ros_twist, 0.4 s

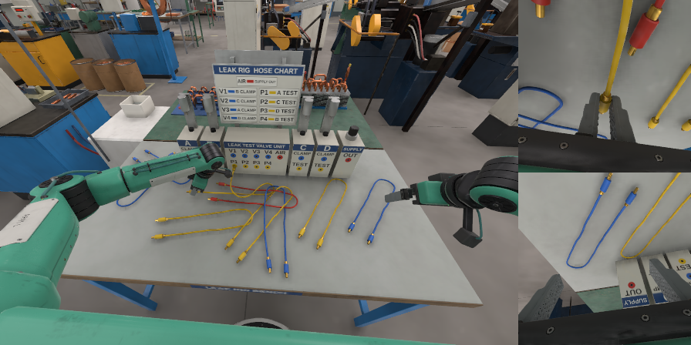R 470 -384 1048, 50 -1 -87, 0 100 0, 110. L 606 302 862, -4 50 -87, -100 -7 0, 14. Base. Camera 136 5 1461, 70 5 -71, 7 -100 0

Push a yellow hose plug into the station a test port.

right_twist: {linear: {x: 0.000, y: 0.000, z: 0.000}, angular: {x: 0.00, y: 0.00, z: 0.00}}
right_gripper: {position: 0.110}
left_twist: {linear: {x: 0.002, y: -0.001, z: 0.032}, angular: {x: 0.00, y: 0.00, z: 0.00}}
left_gripper: {position: 0.000}
cmd_vel: {linear: {x: 0.000, y: 0.000}, angular: {z: 0.000}}
